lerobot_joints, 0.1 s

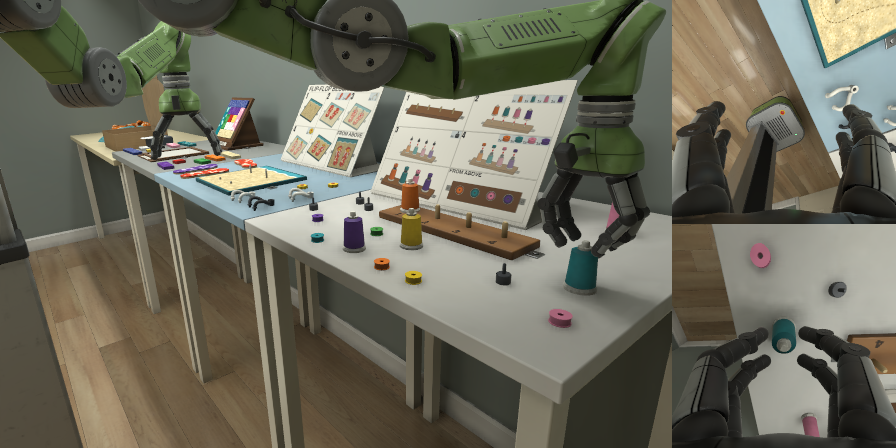R joints 30 16 39 41 41 -119 -77, 525 -455 74, 0 0 -100, 4 100 0, 32, tips 19 -24 146, 18 24 146, -18 24 147, -18 -24 147. L joints 41 -41 76 76 123 144 -129, 319 405 135, 0 0 -100, 86 -52 0, 126, tips 18 74 147, 18 -74 147, -18 -74 147, -18 74 147. Torso joints 829. Base. Camera -75 -685 297, 58 75 -32, 78 -63 -5
{"right_j1.pos": 30.2, "right_j2.pos": 16.2, "right_j3.pos": 39.1, "right_j4.pos": 41.2, "right_j5.pos": 40.6, "right_j6.pos": -119.1, "right_j7.pos": -77.3, "right_grip.pos": 26, "right_thumb_x.pos": 18.8, "right_thumb_y.pos": -24.0, "right_thumb_z.pos": 146.2, "right_index_x.pos": 18.4, "right_index_y.pos": 24.2, "right_index_z.pos": 146.3, "right_middle_x.pos": -18.4, "right_middle_y.pos": 23.6, "right_middle_z.pos": 146.6, "right_ring_x.pos": -18.4, "right_ring_y.pos": -24.4, "right_ring_z.pos": 146.8, "left_j1.pos": 41.1, "left_j2.pos": -40.6, "left_j3.pos": 76.1, "left_j4.pos": 75.6, "left_j5.pos": 122.8, "left_j6.pos": 144.2, "left_j7.pos": -129.4, "left_grip.pos": 100, "left_thumb_x.pos": 18.4, "left_thumb_y.pos": 74.0, "left_thumb_z.pos": 146.6, "left_index_x.pos": 18.4, "left_index_y.pos": -74.1, "left_index_z.pos": 146.5, "left_middle_x.pos": -18.4, "left_middle_y.pos": -74.1, "left_middle_z.pos": 146.5, "left_ring_x.pos": -18.4, "left_ring_y.pos": 74.1, "left_ring_z.pos": 146.5, "t1.pos": 829.2, "forward.pos": 0.0, "left.pos": 0.0, "turn_left.pos": 0.0}

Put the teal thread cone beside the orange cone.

{"right_j1.pos": 30.2, "right_j2.pos": 17.0, "right_j3.pos": 36.0, "right_j4.pos": 40.9, "right_j5.pos": 38.3, "right_j6.pos": -115.0, "right_j7.pos": -79.5, "right_grip.pos": 26, "right_thumb_x.pos": 18.0, "right_thumb_y.pos": -24.5, "right_thumb_z.pos": 146.2, "right_index_x.pos": 18.4, "right_index_y.pos": 24.8, "right_index_z.pos": 146.2, "right_middle_x.pos": -18.4, "right_middle_y.pos": 23.6, "right_middle_z.pos": 146.6, "right_ring_x.pos": -18.4, "right_ring_y.pos": -24.4, "right_ring_z.pos": 146.9, "left_j1.pos": 41.1, "left_j2.pos": -40.7, "left_j3.pos": 76.1, "left_j4.pos": 75.6, "left_j5.pos": 122.7, "left_j6.pos": 144.3, "left_j7.pos": -129.5, "left_grip.pos": 100, "left_thumb_x.pos": 18.4, "left_thumb_y.pos": 74.0, "left_thumb_z.pos": 146.6, "left_index_x.pos": 18.4, "left_index_y.pos": -74.1, "left_index_z.pos": 146.5, "left_middle_x.pos": -18.4, "left_middle_y.pos": -74.1, "left_middle_z.pos": 146.5, "left_ring_x.pos": -18.4, "left_ring_y.pos": 74.1, "left_ring_z.pos": 146.5, "t1.pos": 829.0, "forward.pos": 0.0, "left.pos": -0.2, "turn_left.pos": 0.0}
